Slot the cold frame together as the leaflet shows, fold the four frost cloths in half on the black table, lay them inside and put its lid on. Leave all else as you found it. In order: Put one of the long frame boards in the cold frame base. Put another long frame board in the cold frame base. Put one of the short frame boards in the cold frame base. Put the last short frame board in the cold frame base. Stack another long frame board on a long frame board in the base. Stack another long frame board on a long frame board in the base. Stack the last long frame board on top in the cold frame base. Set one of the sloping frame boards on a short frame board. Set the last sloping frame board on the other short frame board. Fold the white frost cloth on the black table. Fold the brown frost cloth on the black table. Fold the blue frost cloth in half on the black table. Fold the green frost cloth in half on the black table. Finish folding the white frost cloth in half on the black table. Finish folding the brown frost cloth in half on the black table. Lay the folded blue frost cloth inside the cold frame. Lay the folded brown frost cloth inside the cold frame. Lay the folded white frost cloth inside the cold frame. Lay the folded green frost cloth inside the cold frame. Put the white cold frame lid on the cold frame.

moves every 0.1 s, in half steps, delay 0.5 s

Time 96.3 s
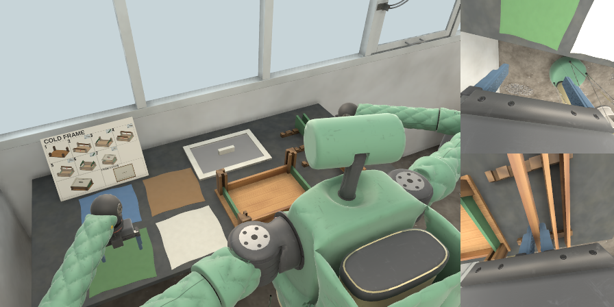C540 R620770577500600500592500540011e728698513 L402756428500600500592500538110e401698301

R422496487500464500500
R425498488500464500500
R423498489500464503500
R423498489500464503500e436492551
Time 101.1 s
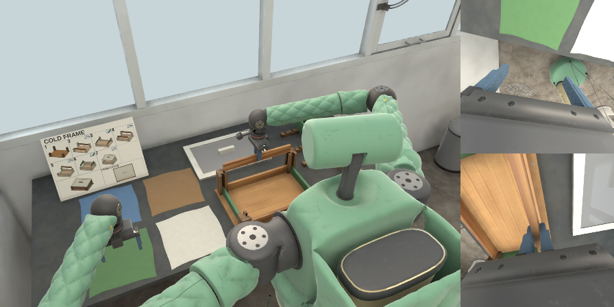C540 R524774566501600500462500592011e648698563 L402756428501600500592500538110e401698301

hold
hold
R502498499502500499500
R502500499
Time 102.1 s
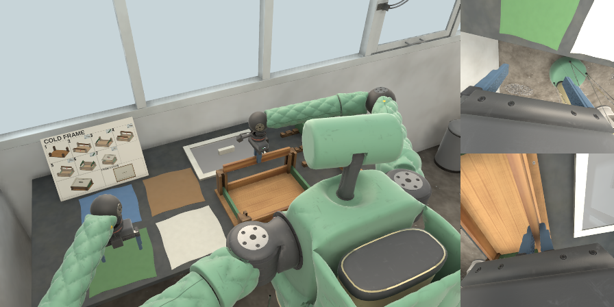C540 R524777566501600500461500592011e648699563 L402756428501600500592500538110e401698301

R502536499e487516502
R503536498
R503536498
R502534499
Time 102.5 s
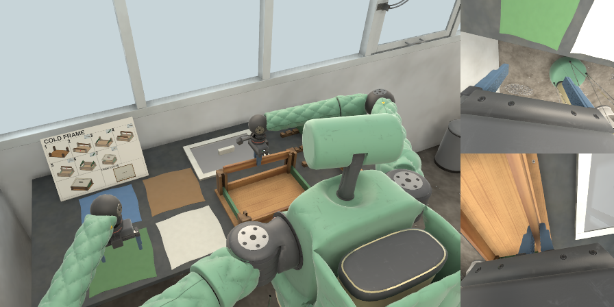C540 R524781566501600500461500592012e648702563 L402756428501600500592499538110e401698301

R502530499
R503522498
R503518498
R502516499
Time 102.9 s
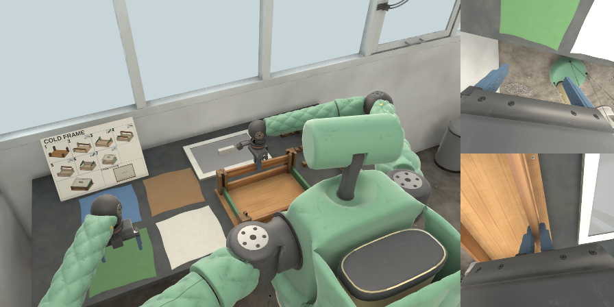C540 R524789566501600500461500592011e646705563 L402756428501600500592500538110e401699301

hold
R504508499
hold
hold
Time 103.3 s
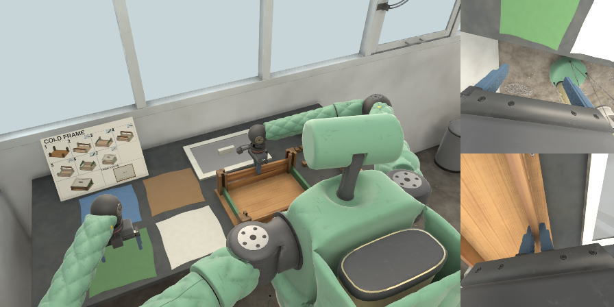C540 R524794566501600501461500592012e646707563 L402756428501600500592500538110e401699301

R503502498498500501518
R503500498
hold
hold
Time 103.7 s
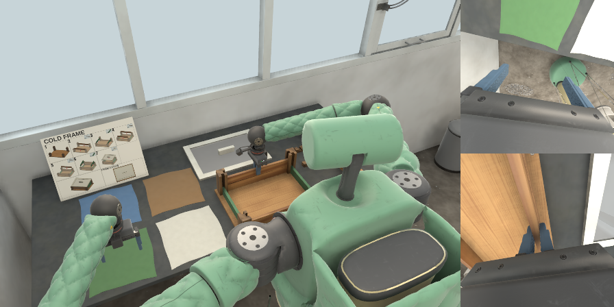C540 R524795566502600501461500592012e645708563 L402756428501600500592499538110e401699301

hold
R502496499
hold
hold
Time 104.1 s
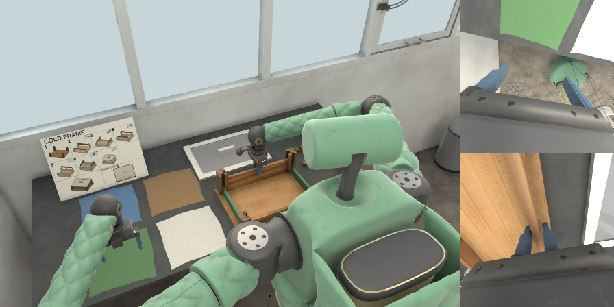C540 R524796566502600500461501592030e646708563 L402756428501600500592500538110e401699301

R502484499
R503468498
R504446499e501474502
R504428499e501464502
R504410499501502502500e503460500
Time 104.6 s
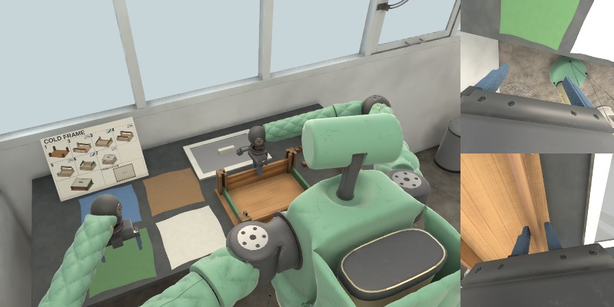C540 R524796566501600500461501592030e646708563 L402756428501600500592500538110e401699301

R512404499500506500500e512458499
R538420505500516500500e534466493
R567444511500526500500e557476486
R585470512500532500500e575490481
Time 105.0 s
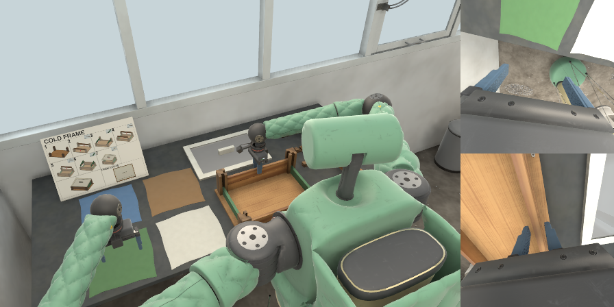C540 R524788566501600500461500592030e647703563 L402756428501600500592500538110e401699301

R588486513500536500500e571496478
R587498511500536500500e570502477 Le491496509
R587498511500536500500e570504474
R587496511500536500500e571502471
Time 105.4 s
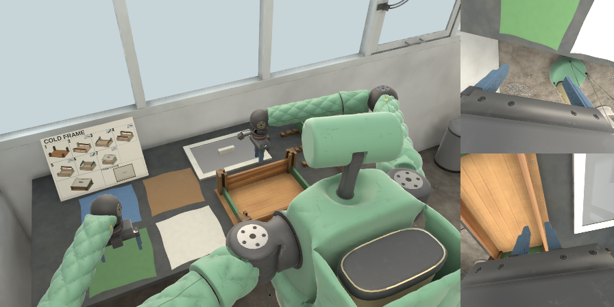C540 R529771567501600500469500595030e656696561 L402756428501600500593499538110e401699301

R590500512500536500500e573504467
R587498511500534500500
R587498511500536500500
R588498513500536500500
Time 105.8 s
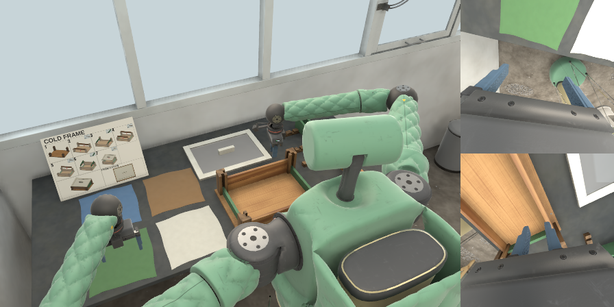C540 R546769569501600500493500600030e673695555 L402756428501600500592500538110e401698301

R588498513500536500500
R587498511500536500500e560500459
R587498511500536500500e558498458
R587498511500534500500
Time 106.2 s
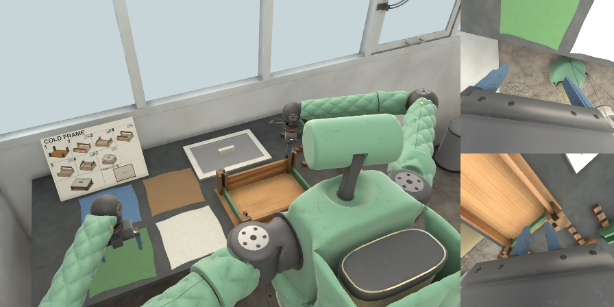C540 R564769572501600500519500598030e689695547 L402756428501600500592499538110e401699301

R587498511500534500500
R588498513500536500500
R587498514500536500500
R588498513500536500500
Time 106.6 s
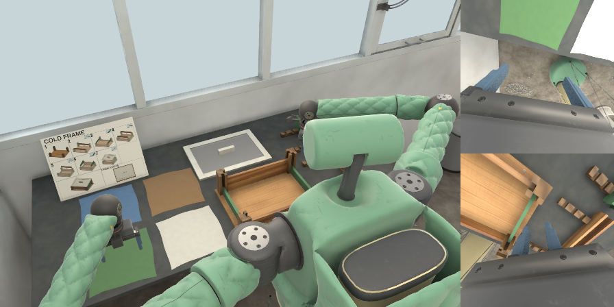C540 R582769574500600500544500590030e704696537 L402756428501600500592499538110e401698301

R587498511500536500500
R585498512500534500500
R587502511500536500500
R587516511500536500500
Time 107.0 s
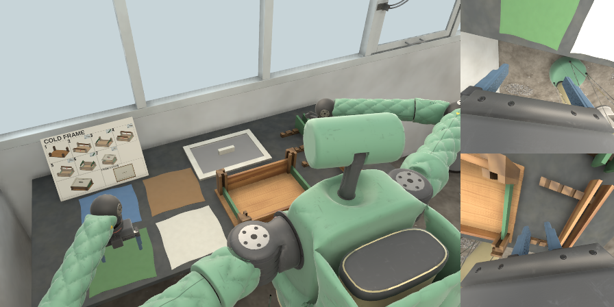C540 R600769577500600500566500576030e717697526 L402756428501600500592499538110e401698301

R579536510500532500500
R555564507500522500500e514506482
R530586503502512499500
R511594502502504499500
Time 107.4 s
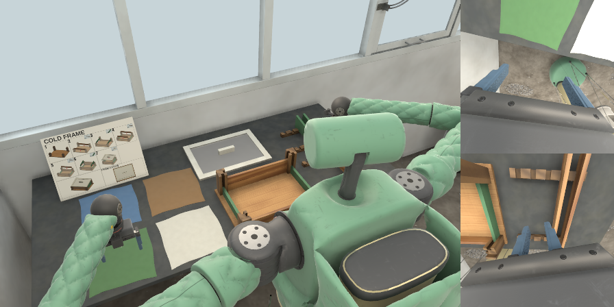C540 R618769579500600500582500557030e727699514 L402756428501600500592500538110e401698301

R504588499
R500574497
R500556497
R500544497
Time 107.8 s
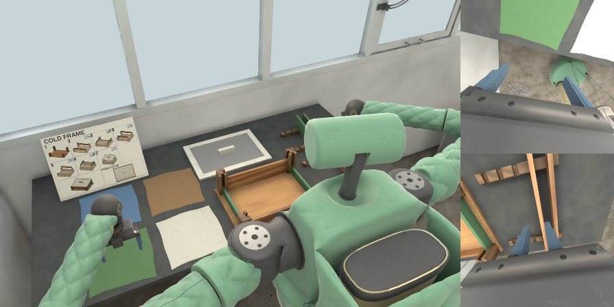C540 R632779581500600500592500539030e731700508 L402756427500600500592500538110e401698301

R502538499e487506517
R502532499e486502518
R502526499
R500514497
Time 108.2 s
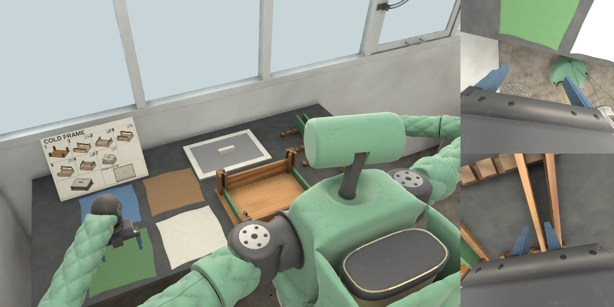C540 R632797581500600500592500538030e730704511 L402756428501600500593500538110e401698302

hold
hold
R502496499500500500470
hold
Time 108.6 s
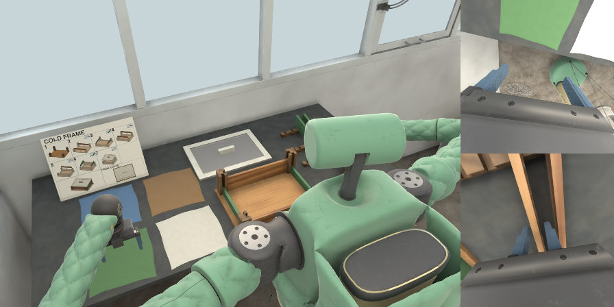C540 R633805581500600500592500538030e728704512 L402756428500600500592500538110e401698301

hold
hold
hold
hold
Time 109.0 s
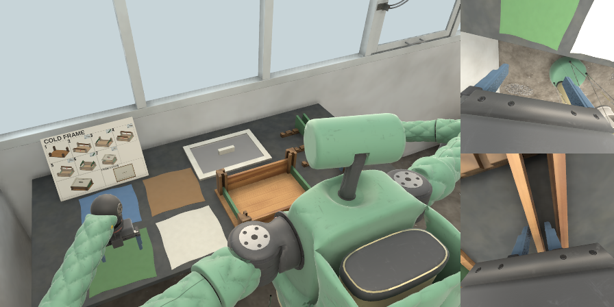C540 R633806581500600500592500538030e728705513 L402756428500600500592500538110e401698301

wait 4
R499498498
hold
hold
hold
R500486497
R500470497
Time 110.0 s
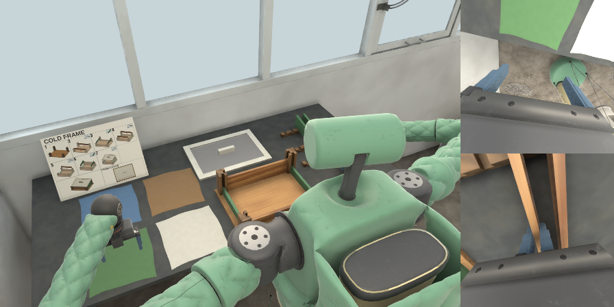C540 R633806581500600500592500538011e728705513 L402756428501600500592500538110e401698301

R500454497
R500440497
R500422500
R500406500
R500394500
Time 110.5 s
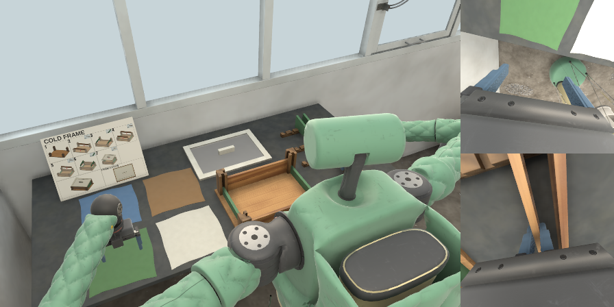C540 R632805581501600500592500538011e728704512 L402756428501600500592500538110e401698301

R498396497
R485404486500494500500
R470414472500484500500e496482508
R452446458500474500500
